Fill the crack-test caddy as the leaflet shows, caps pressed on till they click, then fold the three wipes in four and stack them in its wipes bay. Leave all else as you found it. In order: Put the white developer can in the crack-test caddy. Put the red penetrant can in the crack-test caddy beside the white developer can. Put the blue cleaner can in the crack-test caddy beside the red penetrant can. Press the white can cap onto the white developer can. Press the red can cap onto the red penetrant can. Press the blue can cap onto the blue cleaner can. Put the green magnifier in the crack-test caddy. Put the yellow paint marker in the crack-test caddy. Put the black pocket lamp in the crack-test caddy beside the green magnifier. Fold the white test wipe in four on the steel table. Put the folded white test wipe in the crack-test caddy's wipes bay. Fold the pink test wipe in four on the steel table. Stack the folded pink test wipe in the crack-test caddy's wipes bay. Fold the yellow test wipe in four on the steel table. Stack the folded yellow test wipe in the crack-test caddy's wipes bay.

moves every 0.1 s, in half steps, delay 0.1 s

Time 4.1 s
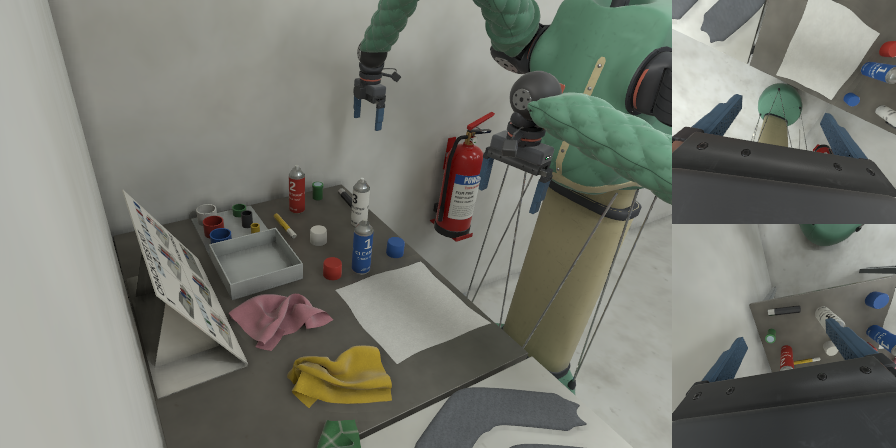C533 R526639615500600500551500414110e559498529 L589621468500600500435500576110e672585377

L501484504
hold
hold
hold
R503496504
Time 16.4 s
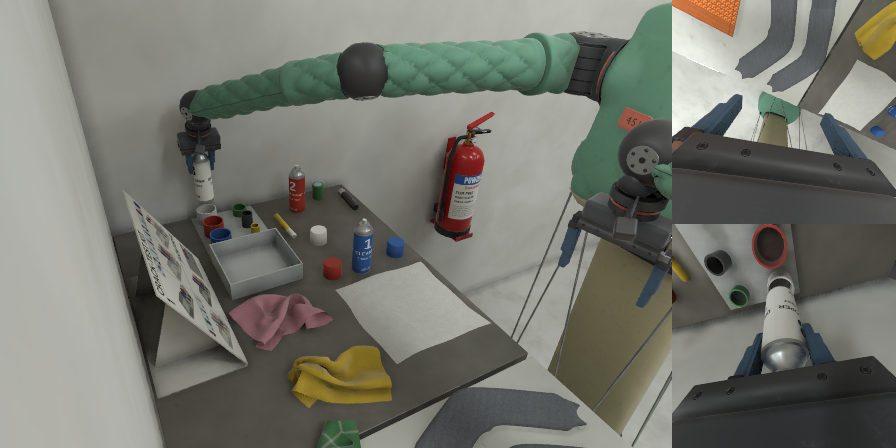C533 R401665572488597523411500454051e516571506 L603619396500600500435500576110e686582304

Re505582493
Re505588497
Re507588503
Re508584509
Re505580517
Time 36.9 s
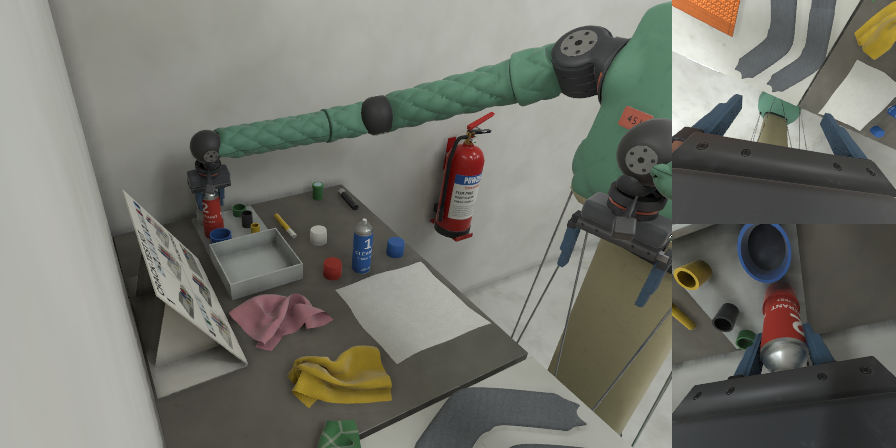C533 R409686556489597523411500454051e534624592 L603619396500600500435500576110e686582304

R504496499500498502519
hold
R504496499500500500500
hold
hold
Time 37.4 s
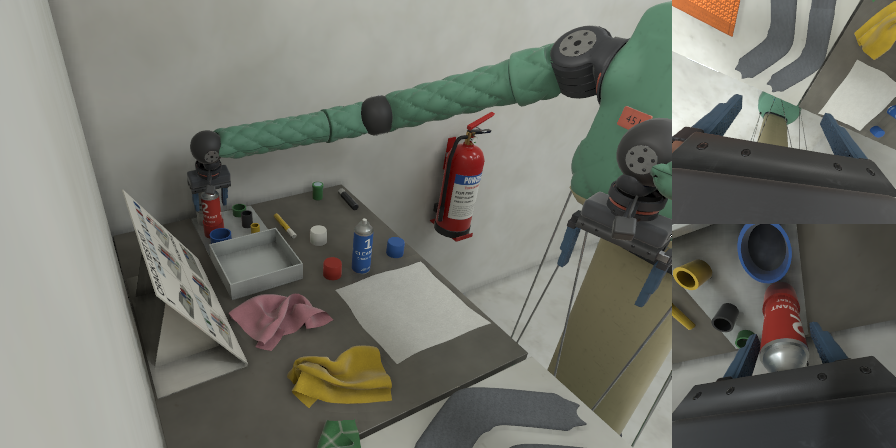C533 R409686556488597523411500454070e534624592 L603619396500600500435500576110e687582304

hold
R502474502e487488484
R502448502
R504418501
R507400496
R515396495
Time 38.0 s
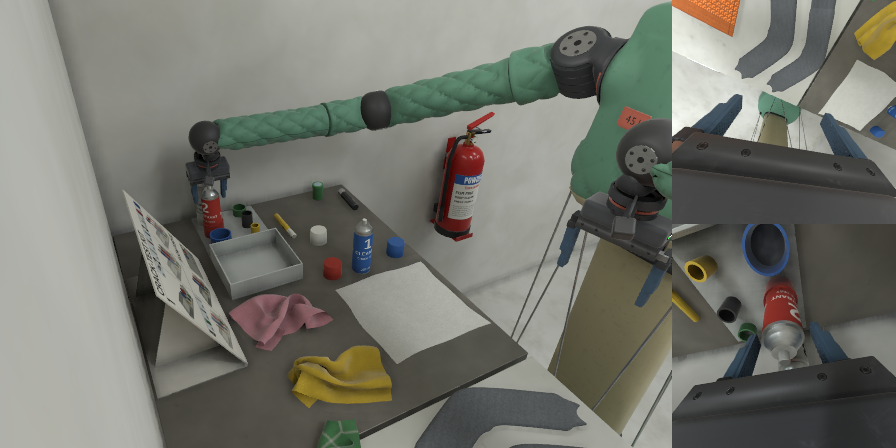C533 R410675556488597523411500454070e533619596 L603619396500600500435500576110e687582304

R531404490500500500503
R561440480e509490527
R588476472e523500542
R604498469
R604498467
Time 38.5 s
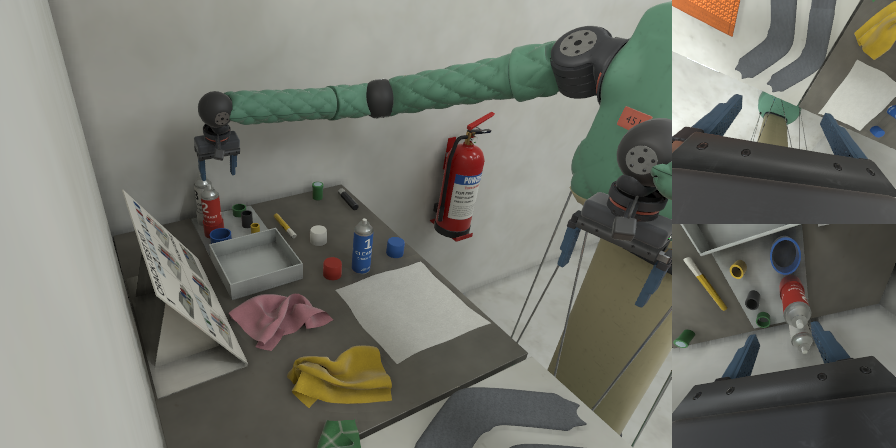C533 R424659552488597523412500453073e539616609 L603619396500600500435500576110e687582304

R605500465
R605502463
R605502465500500498503
R605500465
R606500467
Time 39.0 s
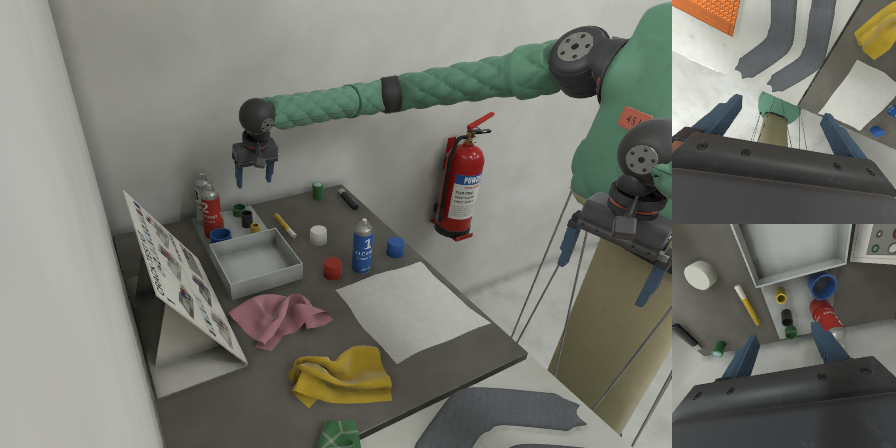C533 R450660543487596523412500453073e547616621 L603619396500600500435500576110e687582304

R606500467500502498505e516502519
R604500467
R603502465
R605502465
R605500463
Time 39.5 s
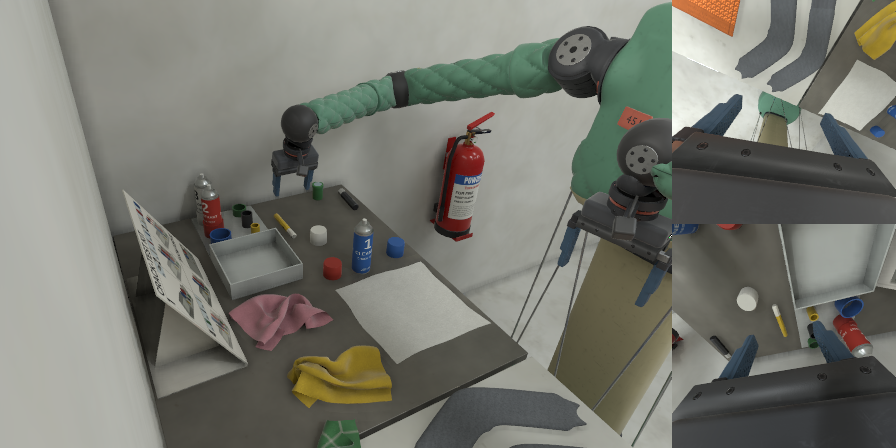C533 R477660534488597523411500454078e553615628 L603619396500600500435500576110e686582304

R605500465
R605500465500500500503
R606500467
R605502465500500498504
R601508466e502524487
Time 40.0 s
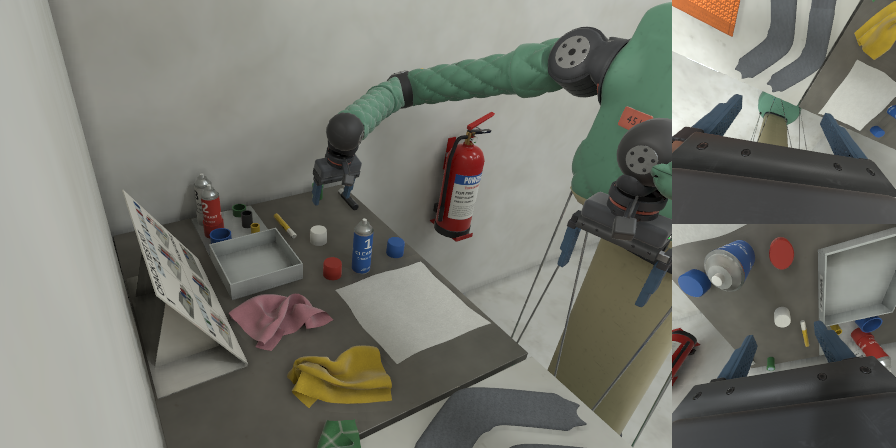C533 R503661525487596523411500454082e556618630 L603619396500600500435500576110e686582304

R595516467e496512489
R565534479e492502491
R535554489e496512491
R514566497e502522491
R506568499
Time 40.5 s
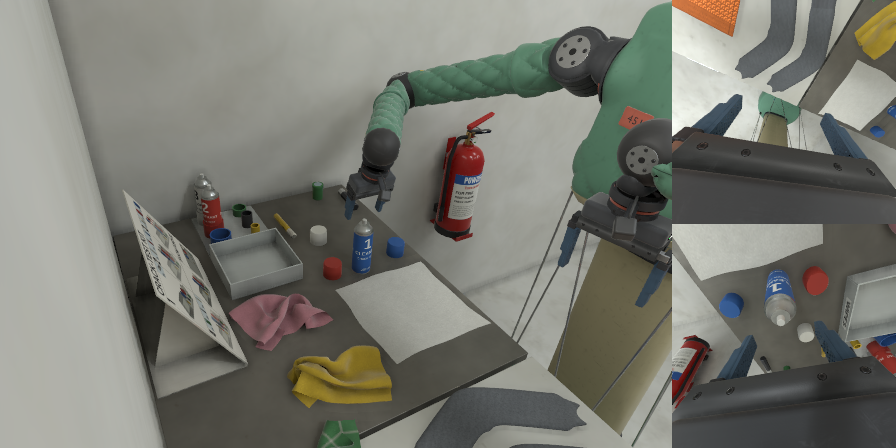C533 R520670520488597523411500454082e557619630 L603619396500600500435500576110e686582304

R502566500
R504564499
R504552499
R502536500
R502516500
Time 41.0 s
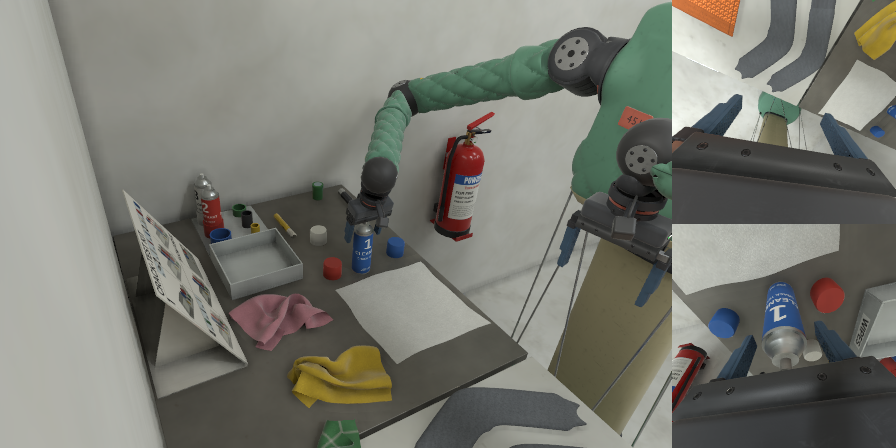C533 R520687520489597523411501454082e559625629 L603619396500600500435500576110e686582304

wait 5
R502498500
hold
hold
hold
R502496500500500500460
R502496500500500500460
R502496500500500502460
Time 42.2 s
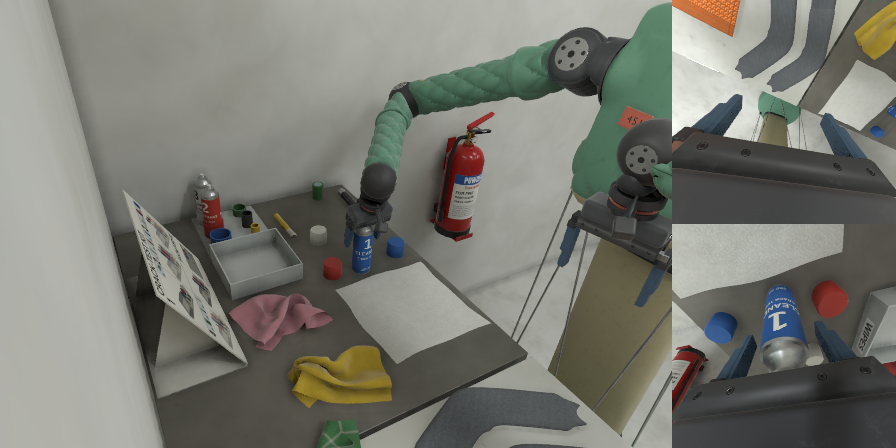C533 R520688520489597523411500454082e559625629 L603619396500600500435500576110e686582304

R502498500500500502460
R504498499500500500460
R502498500500500500490
R502498500500500500490
R502498500500500500490
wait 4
R504476499
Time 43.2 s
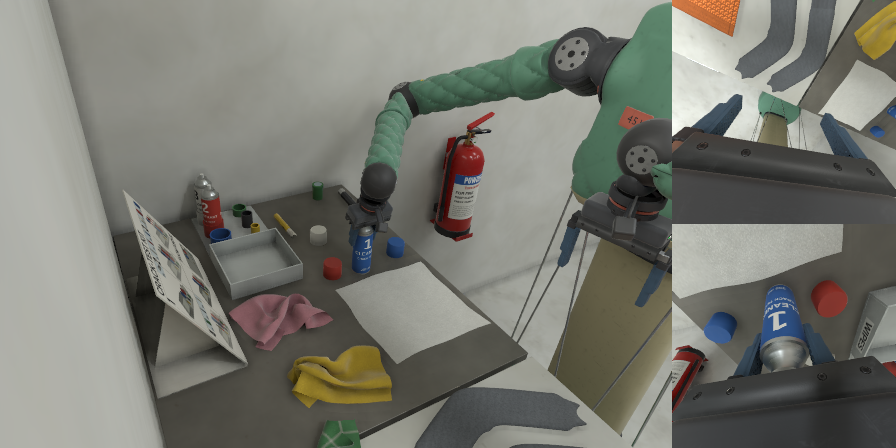C533 R520688520488597523411500454051e559625629 L603619396500600500435500576110e686582304

R504450499
R502418500
R498400500
R478400504
R453412509e476472491
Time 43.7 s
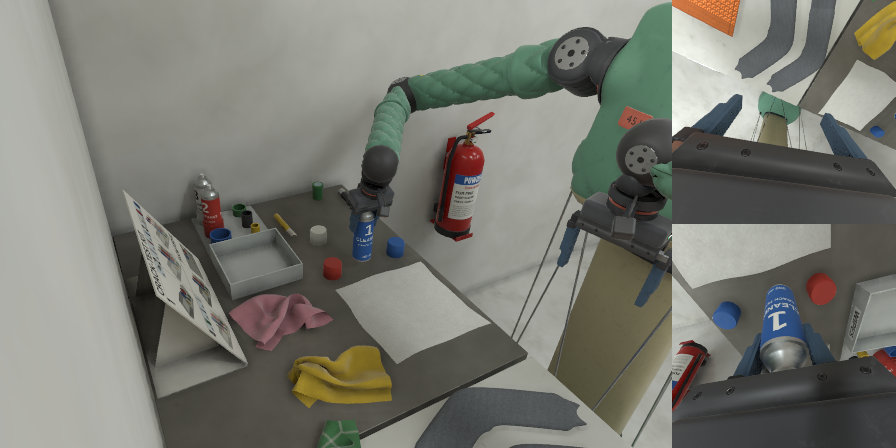C533 R519672520488597523411500454051e556619630 L603619396500600500435500576110e686582304

R427448514
R408476518
R400494520
R398496520
R398496520
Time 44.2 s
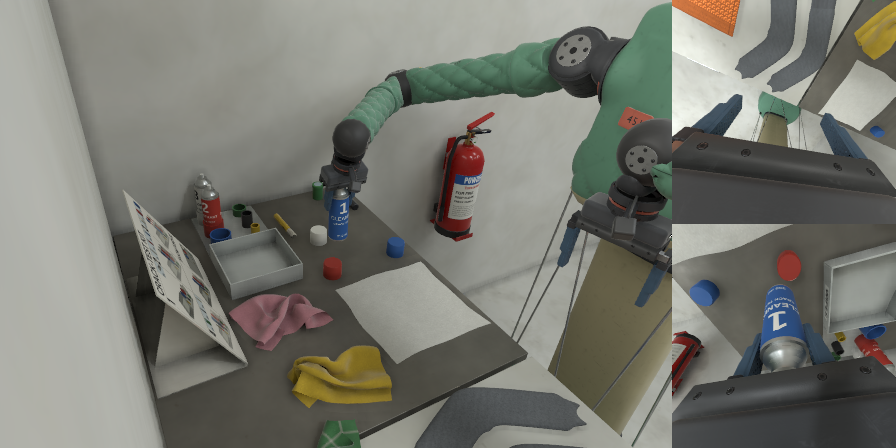C533 R497663524489597523411501454051e552615627 L603619396500600500435500576110e686582304

R402496519
R402496519
R400496520
R398496520e469510455
R400498518e468510451
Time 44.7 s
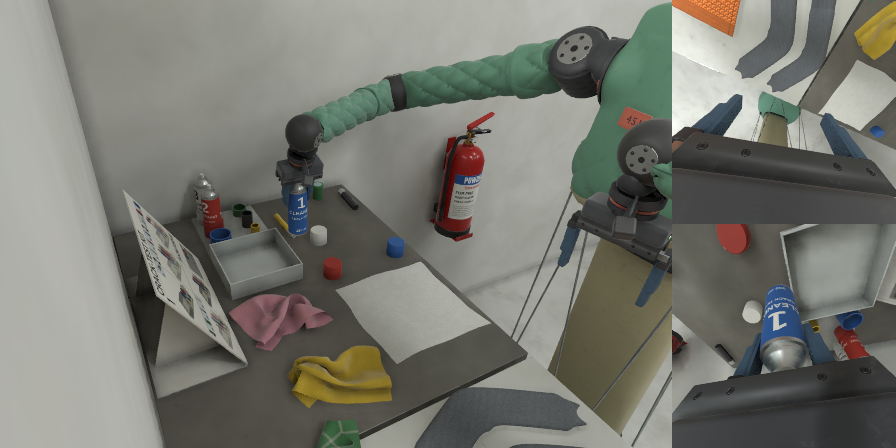C533 R470663530489597523411501454051e547617620 L603619396500600500435500576110e686582304

R400496520e467510447
R400496518e464512442
R402494519
R398496518
R398494520
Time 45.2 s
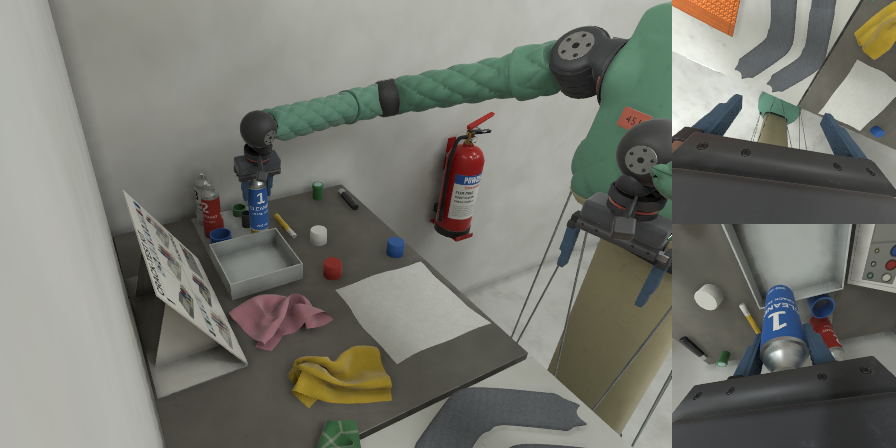C533 R442664535489597523411501454051e540618609 L603619396500600500435500576110e687582304

R402498517
R412506517
R433518511
R463528507
R488532502
